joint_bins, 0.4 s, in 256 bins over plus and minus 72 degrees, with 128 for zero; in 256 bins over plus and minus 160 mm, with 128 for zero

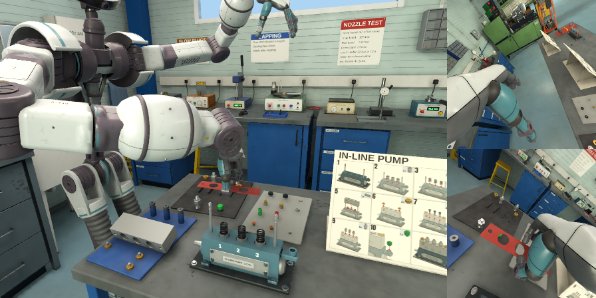R joints 84 48 -90 102 103 -54 -49, 606 -103 152, 2 -2 -100, -4 100 -2, 20, tips 24 30 133, 25 85 135, 8 55 84. L joints 107 61 -58 106 71 -106 51, 635 370 638, -1 0 -100, -96 -27 1, 119, tips 21 14 152, 30 -130 154, 6 -130 154. Torso joints 557. Base. Camera 873 -817 540, -36 88 -32, 93 37 -3

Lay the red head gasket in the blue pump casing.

130 133 133 115 139 117 112 10 128 128 128 128 128 128 128 128 128 128 128 128 128 128 128 128 255 128 128 128 128 128 128 128 128 128 128 128 128 128
